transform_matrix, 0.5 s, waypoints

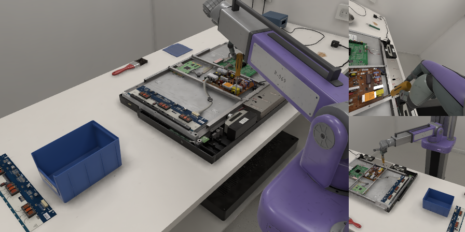R 570 -341 1048, 1 -1 -100, -73 -69 0, 2, tips 15 30 121, 16 62 122, 7 32 70, -8 29 64, -17 31 57. Camera -45 626 1596, 57 -56 -59, -71 -70 -2
matrix: 0.687 -0.727 0.012 0.570 -0.727 -0.687 -0.006 -0.341 0.012 -0.004 -1.000 1.048; gripper: 0.002; thumb: 0.015 0.030 0.121; index: 0.016 0.062 0.122; middle: 0.007 0.032 0.070; ring: -0.008 0.029 0.064; little: -0.017 0.031 0.057

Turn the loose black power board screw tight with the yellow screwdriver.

matrix: 0.657 -0.754 0.006 0.569 -0.754 -0.657 -0.001 -0.341 0.005 -0.004 -1.000 1.050; gripper: 0.000; thumb: 0.020 0.063 0.105; index: 0.022 0.032 0.110; ring: -0.008 0.029 0.063; little: -0.016 0.031 0.057
